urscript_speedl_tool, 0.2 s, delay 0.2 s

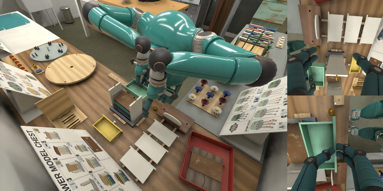R 1 529 542, 0 100 -1, 65 0 76, 1, tips 0 -9 146, 12 9 146, -12 8 147. L 53 466 339, 0 100 0, -64 0 -77, 93, tips 0 56 145, 12 -54 147, -12 -54 147. Base. Camera 668, 1 76 65, 100 -1 0

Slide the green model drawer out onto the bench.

speedl(in_tool([0.000, 0.000, 0.000, 0.00, 0.00, 0.00]), a=5) # right
rq_move(255) # right
set_thumb([0.000, 0.000, 0.000]) # right
set_index([0.000, 0.000, 0.000]) # right
set_middle([0.000, 0.000, 0.000]) # right
speedl(in_tool([-0.006, -0.001, 0.000, 0.00, 0.02, 0.03]), a=5) # left
rq_move(68) # left
set_thumb([0.000, 0.000, 0.000]) # left
set_index([0.000, 0.000, 0.000]) # left
set_middle([0.000, 0.000, 0.000]) # left
set_base([0.000, 0.000, 0.00])
